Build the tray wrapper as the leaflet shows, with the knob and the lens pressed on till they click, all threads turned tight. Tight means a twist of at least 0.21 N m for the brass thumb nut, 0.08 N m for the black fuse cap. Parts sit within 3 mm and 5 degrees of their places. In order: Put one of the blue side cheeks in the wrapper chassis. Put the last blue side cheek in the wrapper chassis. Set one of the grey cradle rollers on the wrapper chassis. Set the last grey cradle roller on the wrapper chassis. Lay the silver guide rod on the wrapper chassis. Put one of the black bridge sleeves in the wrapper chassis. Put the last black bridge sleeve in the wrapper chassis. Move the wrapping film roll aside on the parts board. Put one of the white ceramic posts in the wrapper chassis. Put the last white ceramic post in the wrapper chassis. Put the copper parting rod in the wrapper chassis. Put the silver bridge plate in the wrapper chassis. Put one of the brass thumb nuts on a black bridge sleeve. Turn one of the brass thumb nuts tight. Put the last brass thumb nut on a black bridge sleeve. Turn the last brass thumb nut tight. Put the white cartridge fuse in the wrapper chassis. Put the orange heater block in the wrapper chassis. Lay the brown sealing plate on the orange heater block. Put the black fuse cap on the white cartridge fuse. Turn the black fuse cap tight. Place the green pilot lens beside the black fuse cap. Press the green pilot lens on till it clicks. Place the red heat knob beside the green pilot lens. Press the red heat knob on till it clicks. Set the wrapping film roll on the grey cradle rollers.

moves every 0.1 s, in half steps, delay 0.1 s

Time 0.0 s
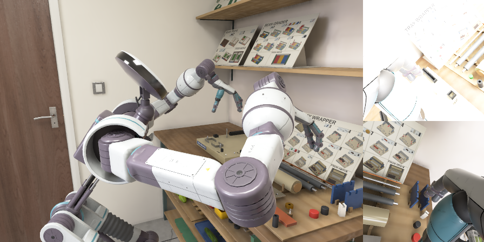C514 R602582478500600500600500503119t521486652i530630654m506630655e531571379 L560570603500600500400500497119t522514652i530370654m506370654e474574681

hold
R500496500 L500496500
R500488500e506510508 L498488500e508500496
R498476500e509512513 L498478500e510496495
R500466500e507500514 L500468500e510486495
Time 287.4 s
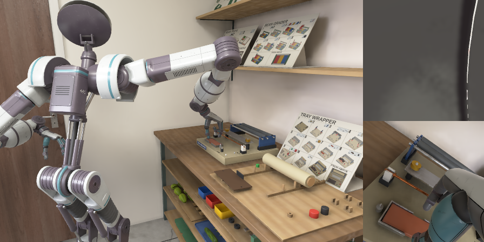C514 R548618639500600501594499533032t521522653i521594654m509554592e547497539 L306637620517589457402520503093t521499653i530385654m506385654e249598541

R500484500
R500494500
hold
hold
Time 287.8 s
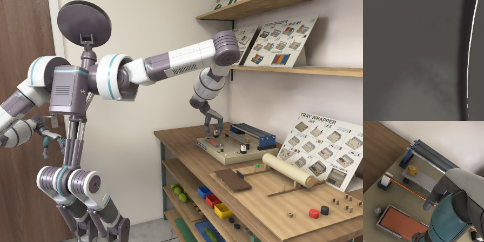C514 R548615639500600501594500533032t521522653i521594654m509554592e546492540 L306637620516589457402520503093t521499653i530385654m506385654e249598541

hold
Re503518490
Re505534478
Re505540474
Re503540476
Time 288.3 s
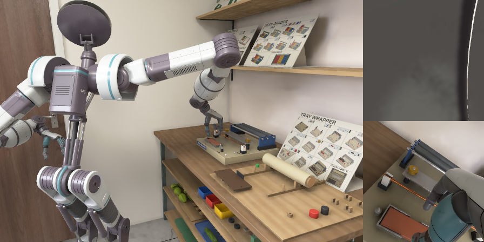C514 R548615639500600501594500533032t521522653i521594654m509554592e547495537 L306637620517589457402520503093t521499653i530385654m506385654e249598541

Re503538476
hold
hold
hold
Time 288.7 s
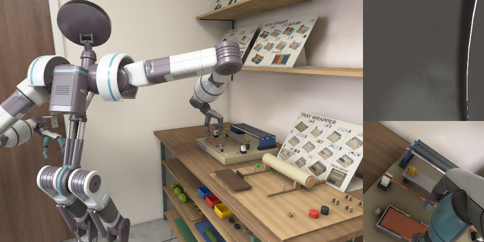C514 R549614639500600501594500533032t521522653i521594654m509554592e547501533 L307637620517589457402520503093t521499653i530385654m506385654e249598541

hold
R502494500
R508488498500500498500t500498500i500502500
R521482491502500494500t500494500i500505500
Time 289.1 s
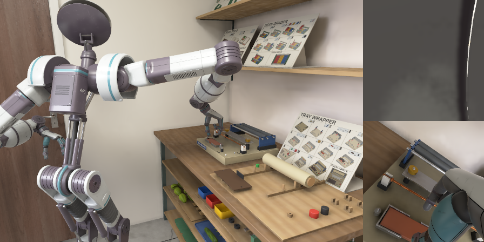C514 R549614639500600501594500533032t521522653i521594654m509554592e547501533 L306637620516589457402519503093t521499653i530385654m506385654e249598541

R537478482503502490500t500491500i500508500
R556474467505502484500t500489500i500510500
R569476450507500480500t500489500i500511500
R572478432509500476500t500489500i500511500
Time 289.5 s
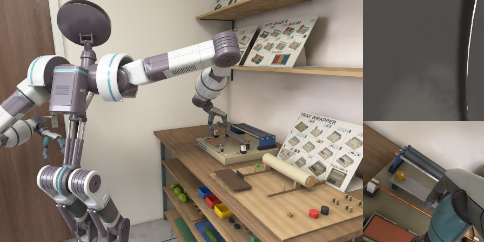C514 R557610635508600503594492532044t521514653i521602655m509555592e545491532 L306637620517589457402520503093t521499653i530385654m506385654e249598541

R569482416507502476500t500489500i500511500
R559486401507502478500t500489500i500510500
R550490395505500482500t500493500
R540494390503500486500e466450470
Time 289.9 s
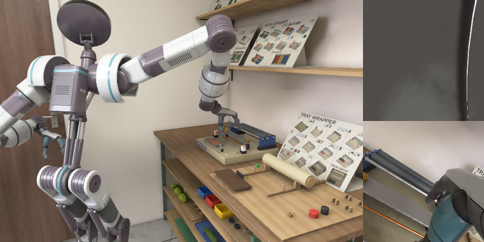C514 R572605618524597509592474531065t521500653i521616655m509555592e538476527 L306637620517589457402520503093t521499653i530385654m506385654e249598541

R532500388502502492500e467456472
R522506385500502496500e468462470
R514508383e470470466
R504514382500502500500e472478466
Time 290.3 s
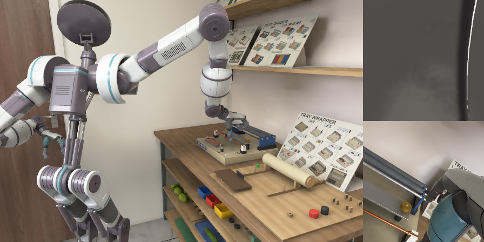C514 R580605593531594511590467530070t521497653i521619655m509555592e530466519 L306637620517589457402520503093t521499653i530385654m506385654e249598541

R498518382e476484465
R486524383498502500500e480492467
R478522387e480494467
R468526390498502502500e484498469
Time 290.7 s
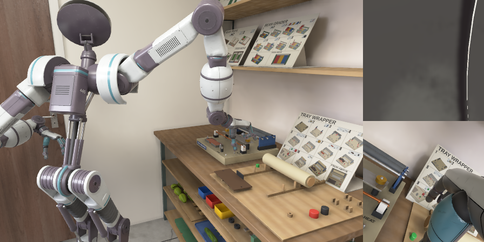C514 R579609567531594511590467529070t521497653i521619655m509555592e525462511 L306637620517589457402520503093t521499653i530385654m506385654e249598541

R460528394498502506500e482500467
R453528399495502510500e469502444
R449528409493502516500e452504421
R444526423491502524500e442500419
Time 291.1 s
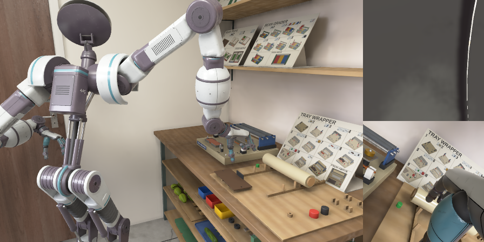C514 R570615544528596509591470529070t521497653i521619655m509555592e520463502 L306637620517589457402520502093t521499653i530385654m506385654e249598541

R443526435490502532500e445494437
R452524455490500532500e469488474
R463520472491500526500
R479518485493500518500
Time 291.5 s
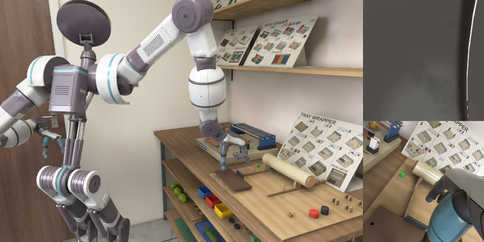C514 R559620530512599504595488529070t521497653i521619655m509555592e510462489 L306637620517589457402520503093t521499653i530385654m506385654e249598541

R490514493497500510500e502502502
Re498504496
R498500498
hold
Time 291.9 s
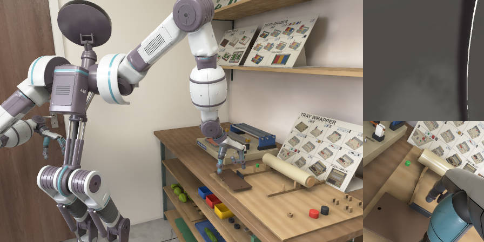C514 R554624527501600500596499529070t521497653i521619655m509555592e510462490 L307637620516589457402519503093t521499653i530385654m506385654e249598541

hold
hold
hold
R502506500
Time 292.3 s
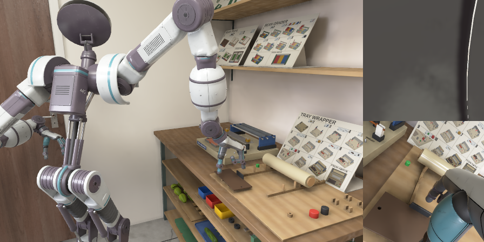C514 R554623527501600500596499529070t521497653i521619655m509555592e510462490 L306637620516589457402519503093t521499653i530385654m506385654e249598541

R502516500500500502500
R502526502
R502534502
R502538500
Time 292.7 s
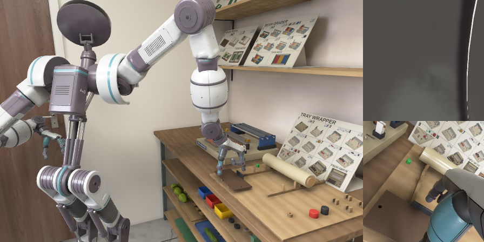C514 R554627528500600500596500529070t521497653i521619655m509555592e512465490 L306637620517589457402520503093t521499653i530385654m506385654e249598541

R500536498e515538489
R500528500e507534482
R500520500e503526484
R498510500e500514492
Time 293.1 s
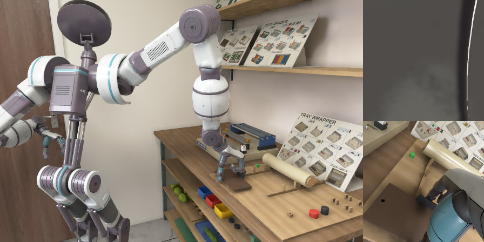C514 R555634528500600500596500529070t521497653i521619655m509555592e515472487 L307637620517589457402520503093t521499653i530385654m506385654e249598541

Re500504498
R500500500
Rt500501500i500498500
Rt500504500i500495500
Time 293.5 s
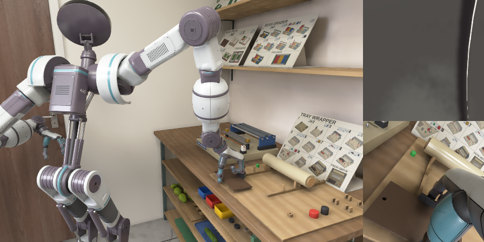C514 R554636528500600500596500529070t521497653i521619655m509555592e515474486 L306637620517589457402520503093t521499653i530385654m506385654e249598541

Ri500495500
Rt500504500i500495500
Rt500504500i500495500
Ri500495500
Rt500503500i500499500
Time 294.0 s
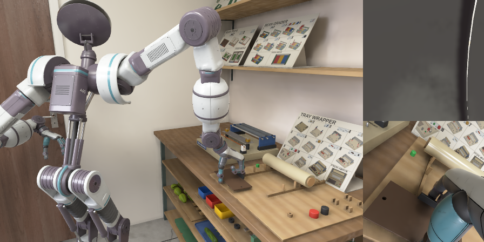C514 R555636528500600500596500529060t521503654i521612655m509555592e516474486 L306637620516589457402519503093t521499653i530385654m506385654e249598541

Rt500503500i500495500
Rt500515500i501484500m500500497
Rt501526499i502473499m500499496
Rt502530498i503469498
Rt501532498i503468497m500500496
Ri503468497m500500496
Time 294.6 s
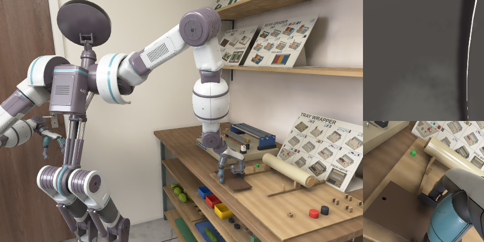C514 R555636528500600500596500529056t521505653i521609654m509554589e516474486 L306637620516589457402519503093t521499653i530385654m506385654e249598541

Rm500500496
Rm500500496
R500498500
R500492500m500500496
